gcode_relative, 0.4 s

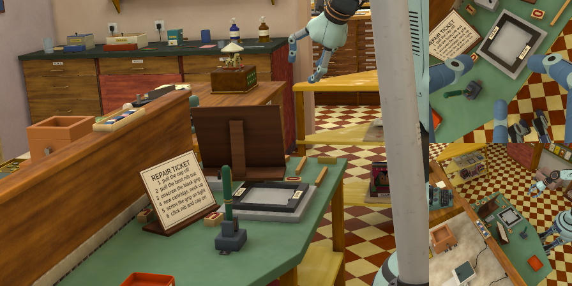R 393 -212 399, 60 -12 -79, -75 -43 -51, 66, tips 0 -41 147, 35 21 147, -35 21 147. Base. Camera -492 1072 650, 66 -70 -26, -74 -67 -8

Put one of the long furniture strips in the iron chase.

G91 G1 X0.0 Y0.0 Z0.0 A0.0 B0.0 C0.0 S66.0
M100 (base) 23.3 -67.2 4.3
